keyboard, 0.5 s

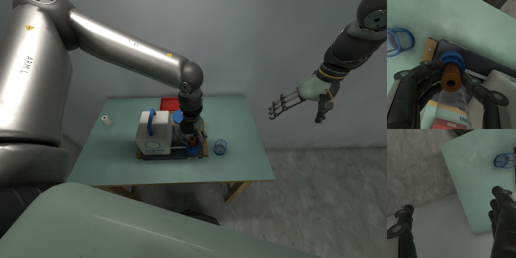R 349 358 330, 0 100 0, -97 0 25, 126, tips 0 -75 145, 23 74 147, 0 74 147, -23 74 147. L -6 516 330, 1 100 0, -94 1 -35, 28, tips 0 23 145, 23 -21 146, 0 -22 147, -23 -21 146. Base. Camera 617, 0 80 60, 100 0 0

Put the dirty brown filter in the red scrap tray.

L> a1 r23 w1 x16 thumb 0 -1 0 index 0 3 0 middle 0 2 0 ring 0 2 0
